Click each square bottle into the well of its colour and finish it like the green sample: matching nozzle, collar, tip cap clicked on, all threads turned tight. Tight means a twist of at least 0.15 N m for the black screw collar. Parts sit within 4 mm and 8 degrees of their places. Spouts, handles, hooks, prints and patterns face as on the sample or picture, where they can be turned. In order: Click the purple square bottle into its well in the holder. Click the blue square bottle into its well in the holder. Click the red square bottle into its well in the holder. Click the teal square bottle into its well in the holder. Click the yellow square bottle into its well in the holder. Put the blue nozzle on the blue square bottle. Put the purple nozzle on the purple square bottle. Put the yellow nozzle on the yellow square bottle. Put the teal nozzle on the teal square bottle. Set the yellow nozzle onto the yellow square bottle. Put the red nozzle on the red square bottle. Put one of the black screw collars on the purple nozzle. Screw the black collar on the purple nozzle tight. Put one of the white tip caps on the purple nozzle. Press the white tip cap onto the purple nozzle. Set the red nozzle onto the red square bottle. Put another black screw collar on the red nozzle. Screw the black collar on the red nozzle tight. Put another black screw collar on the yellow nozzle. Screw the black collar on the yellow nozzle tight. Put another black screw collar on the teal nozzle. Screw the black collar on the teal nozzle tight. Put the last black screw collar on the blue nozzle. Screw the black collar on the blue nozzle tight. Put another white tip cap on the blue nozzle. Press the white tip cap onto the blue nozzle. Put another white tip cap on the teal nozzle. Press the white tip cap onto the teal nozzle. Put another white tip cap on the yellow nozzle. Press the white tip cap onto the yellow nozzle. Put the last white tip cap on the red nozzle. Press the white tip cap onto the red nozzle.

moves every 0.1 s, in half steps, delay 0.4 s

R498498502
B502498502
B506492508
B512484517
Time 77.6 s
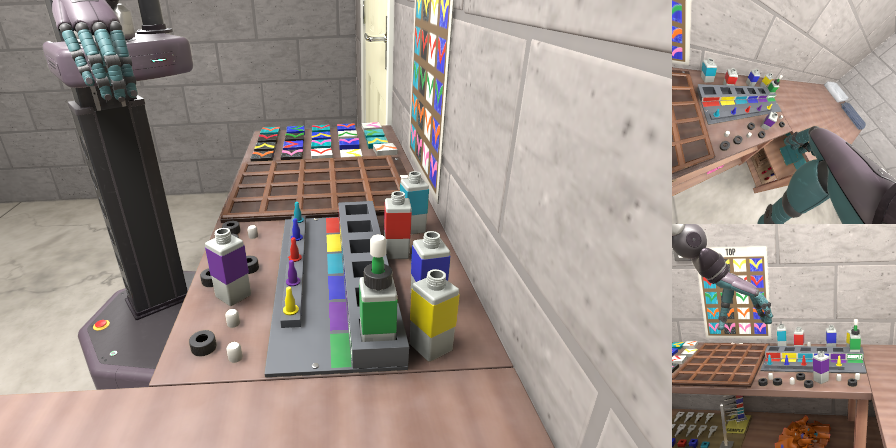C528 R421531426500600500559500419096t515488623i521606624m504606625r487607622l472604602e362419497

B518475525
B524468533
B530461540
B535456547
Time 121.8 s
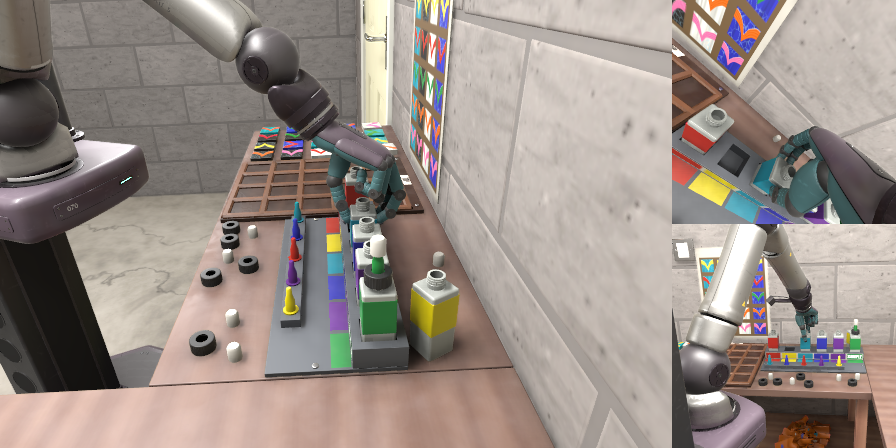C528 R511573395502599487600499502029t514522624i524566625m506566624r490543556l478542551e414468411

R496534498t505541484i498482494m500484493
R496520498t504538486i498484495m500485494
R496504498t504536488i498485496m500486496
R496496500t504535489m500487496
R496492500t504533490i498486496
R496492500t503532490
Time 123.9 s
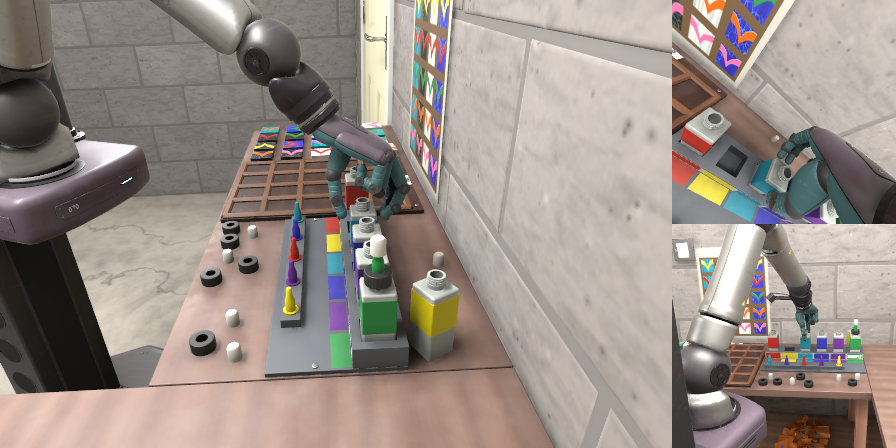C528 R511568395500599488600500499055t515510624i524580625m507580625r490542558l479540553e412466414

R524484433504544498500r500500502
R524490433504544498500
R522492433504544498500l501500501
R522496433504544498500
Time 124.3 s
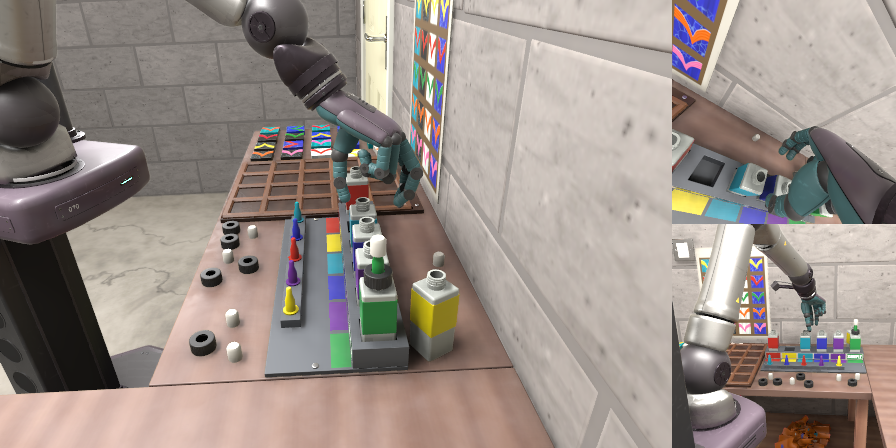C528 R514561387498600490597500477056t515511624i524582625m507582625r490541564l478540558e415466420

R524498433504542498500
R524502433504542496500
R524504433504544496500
R524506433504544496500
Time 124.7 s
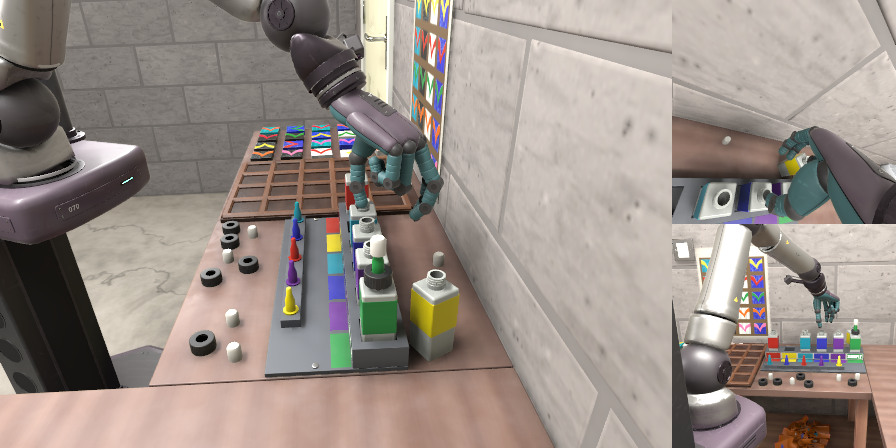C528 R518560377497600493589500455056t515511624i524582625m507582625r490541565l479539559e420468422

R524508433504544496500
R522510435504542496500
R521514439502540496500
R517516449502536496500
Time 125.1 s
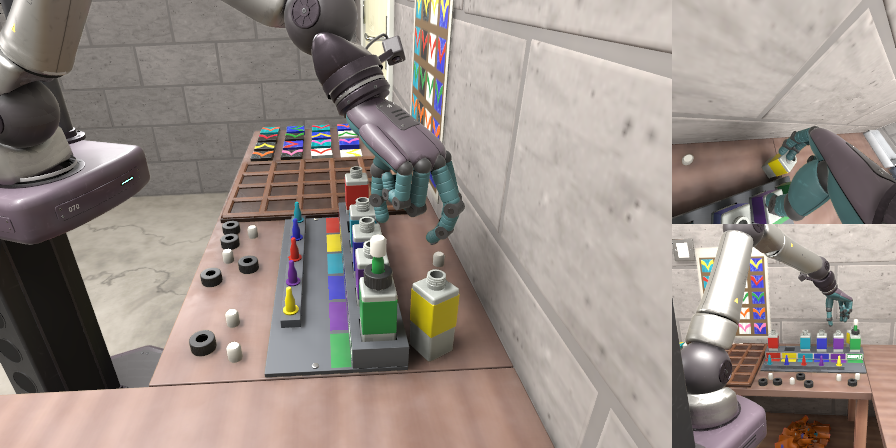C528 R522561365497600497575500434056t515511624i524582625m507582625r490541566l479539559e428474423

R510512465500524496500
R503506484500512498500
hold
hold
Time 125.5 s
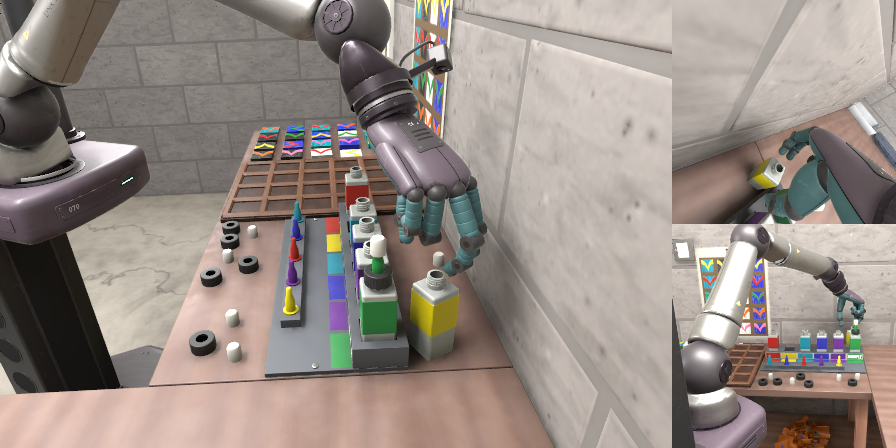C528 R526563354499600500556500417056t515511624i524582625m507582625r490541566l479539559e437483422

hold
R496518500t500505500i500495500m500495500
R496536500500498500500
R496550500t500505500i500495500m500495500
R498546500t500504500i500495500m500495500
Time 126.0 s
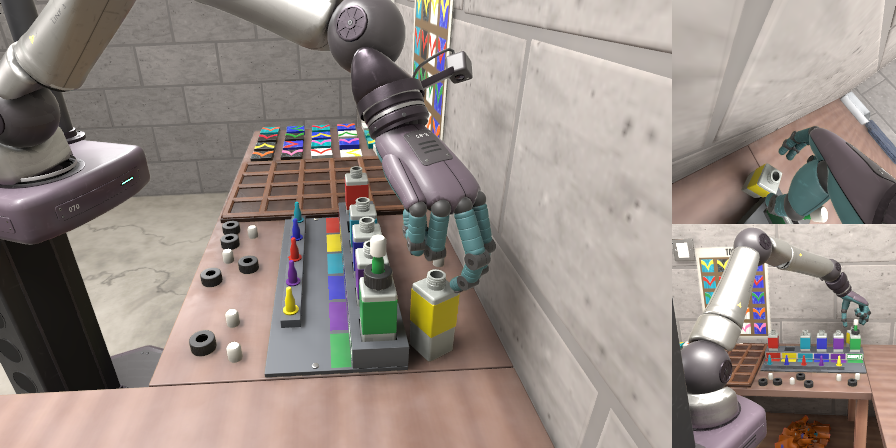C528 R528564351500600500550500413056t515511624i524582625m507582625r490541566l479539559e441487422

R496532500t500504500i500495500m500495500
R496518500t500504500i500495500m500495500
Rt500504500i500495500m500495500
R498502498t500504500i500495500m500495500
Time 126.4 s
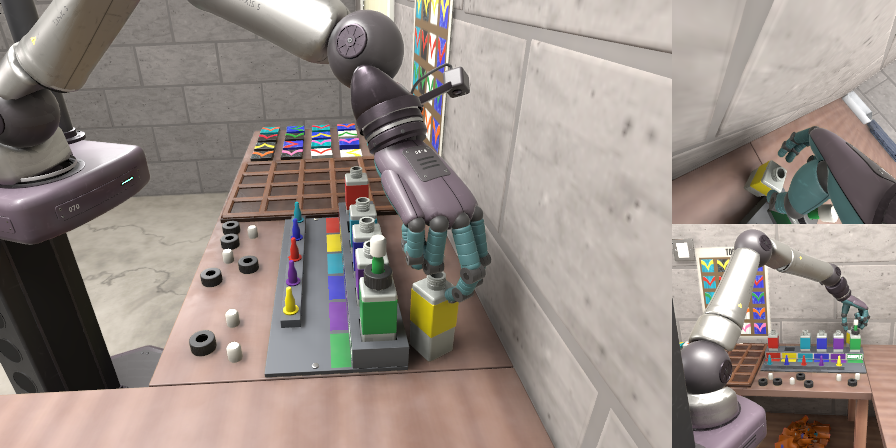C528 R527569351500600500550500414046t515516624i524577625m507577625r490541566l479539559e442488422

Rt500504500i500494500m500495500
Rt500501500i500499500m500499500
R498502500t500509498i499497499m500497499r500500499l500500499
Rt501517496i499493498m499494498r500500497l500500497
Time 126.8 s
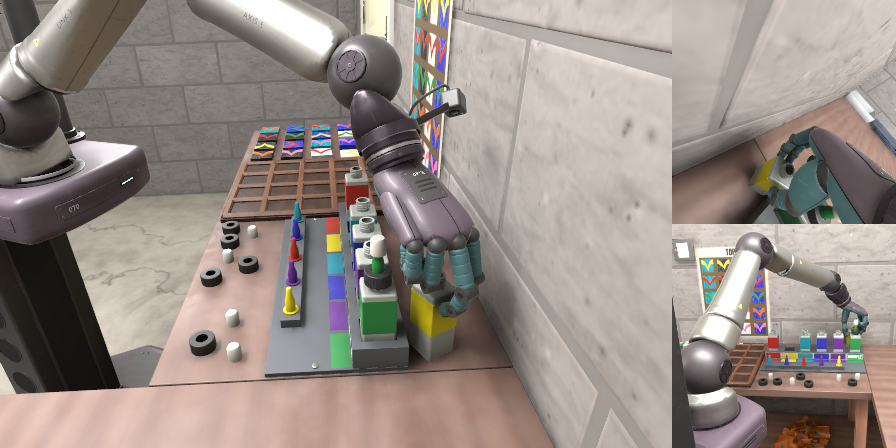C528 R527574351500600500550500414034t515521624i524570626m506570625r490541566l479539559e443490422

Rt502521495i499490498m499492497
Ri499490497m500491497r500500497l501500497
Rt502520495i498489497m500490497r500500497l501501498
Rl501501498
Rt502521495r500500497l500500498
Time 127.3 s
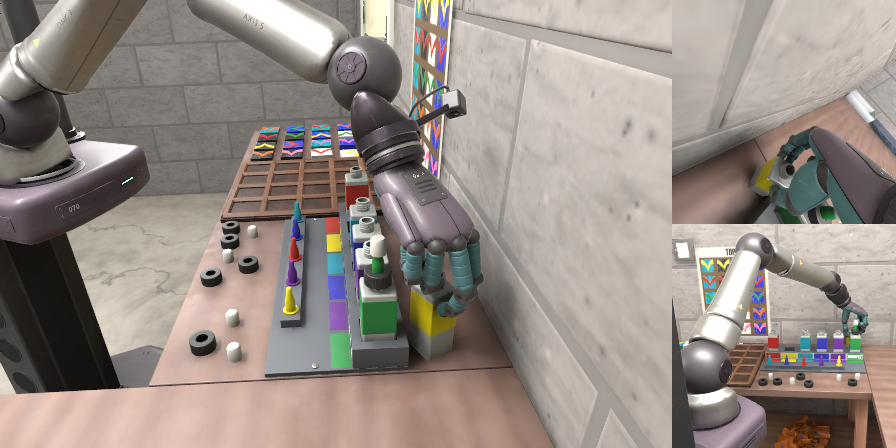C528 R527574351500600500550500414031t515523624i524569626m506569625r490541563l479539557e443490422

R498494500500498500500
R498468502500494500500r500501497l500500498
R496434504500486500500
R493398514500476498500
R487382527502468498500r499501498l500501499
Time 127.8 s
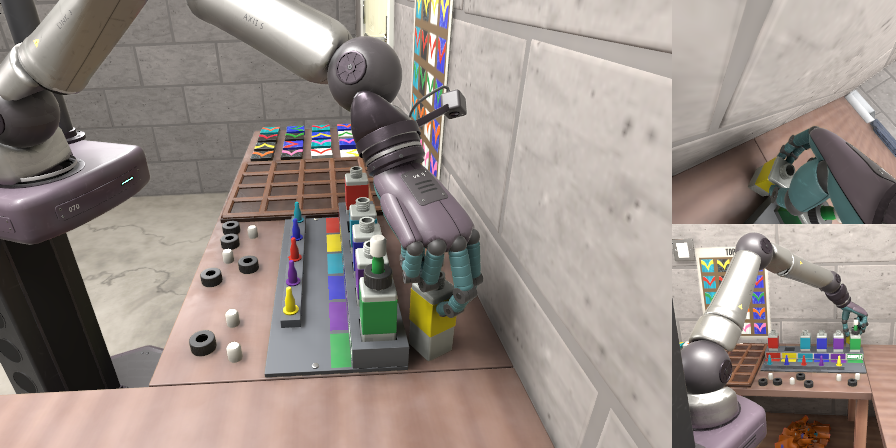C528 R527574351500600500550500414030t515522624i523568625m506568625r490541559l479540554e443490422

R482380545502462500500
R479388561500460500500
R474400580500458500500
R469412592500458500500
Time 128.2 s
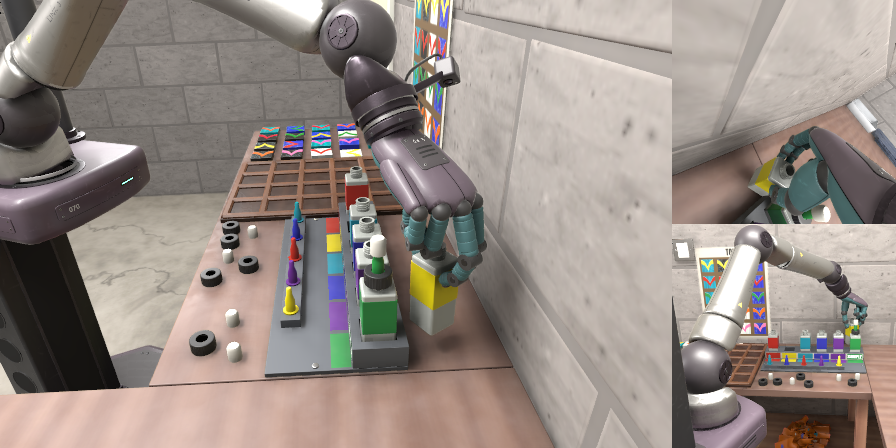C528 R527563353500600500558500419030t515522624i523568625m506568625r491542557l479540552e439485421

R466428604500458500500
R462444612500458500500
R463466618502458500500
R461484622502460500500
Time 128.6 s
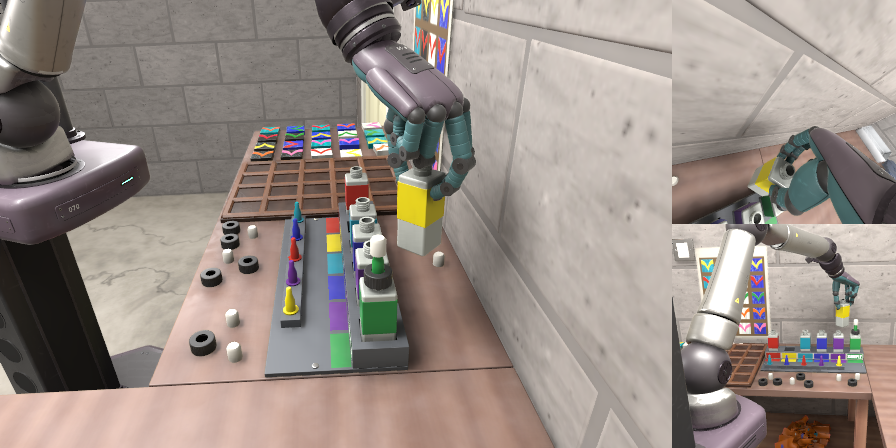C528 R524544364500600500576500435030t515522624i523568625m506568625r490542556l478541552e427473421

R461510620502460502500
R462532616500460502500
R466560602500458500500
R471584588500458500500
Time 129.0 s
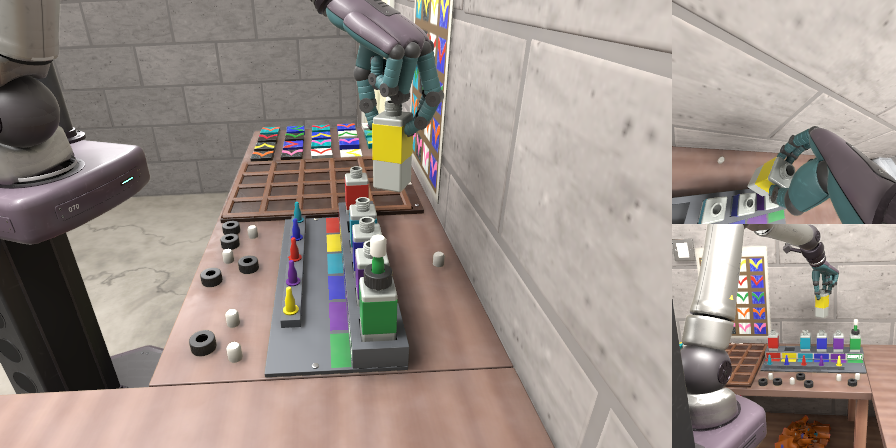C528 R517535386501600500591499458030t515522624i523568625m506568625r490542556l478541552e410463426

R477602563502460500500
R482608545502462500500
R489596523502470500500
R493576510500478500500
